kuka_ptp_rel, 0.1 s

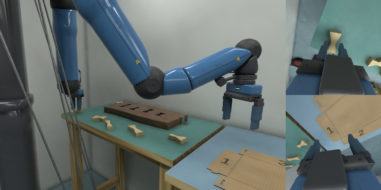R joints 16 26 88 0 -114 -16, 560 -353 159, 0 0 -100, 0 -100 0, 94. L joints 79 -9 112 0 -102 -36, 134 507 40, 0 0 -100, 69 -73 0, 37. Torso joints 791. Base. Camera 15 -753 352, 42 89 -18, 90 -43 1

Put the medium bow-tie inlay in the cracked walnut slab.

L: PTP_REL {A1 0.01, A2 -0.07, A3 -0.69, A4 0.00, A5 0.77, A6 -0.01}
